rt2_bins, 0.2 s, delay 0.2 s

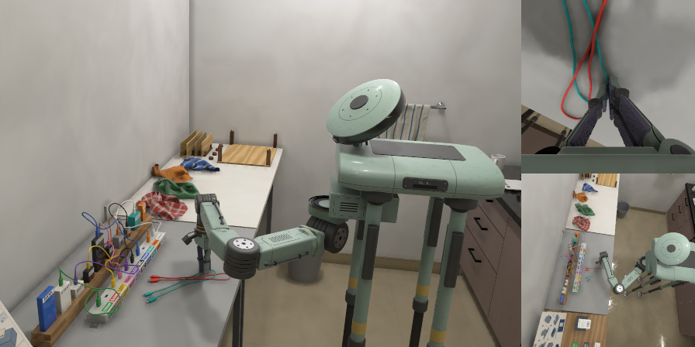R 636 -45 837, 0 0 -100, 62 -78 0, 2. Base. Camera 281 1556 1734, 10 -94 -31, -99 -12 4

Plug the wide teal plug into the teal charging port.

0 128 128 161 125 126 130 254 128 128 128
